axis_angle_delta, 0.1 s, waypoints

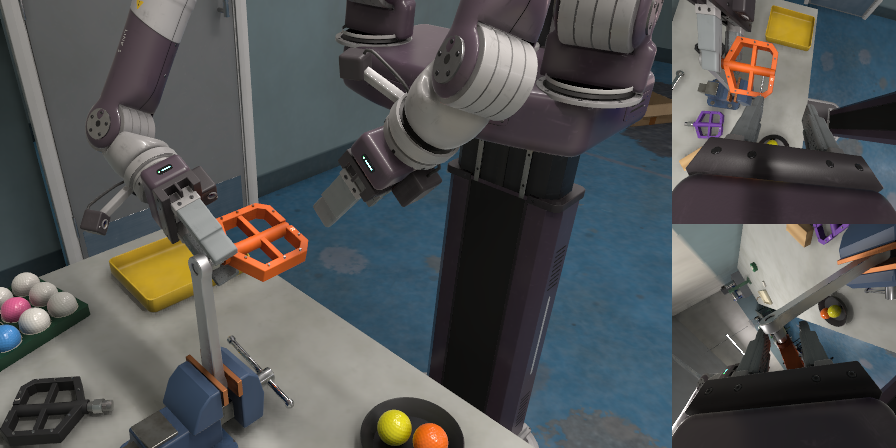R 530 24 250, 0 90 -43, -26 -42 -87, 42. L 413 103 314, 0 -64 -77, -100 0 0, 55. Base. Camera 816 496 614, -60 -62 -51, -72 69 1

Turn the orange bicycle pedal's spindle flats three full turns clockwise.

right position: -0.1 0.4 -0.8; rotation: -1.00 0.01 0.03 36.5
left position: 0.0 0.1 0.0; rotation: -0.65 0.24 -0.72 0.4
base: 0.0 0.0 0.0
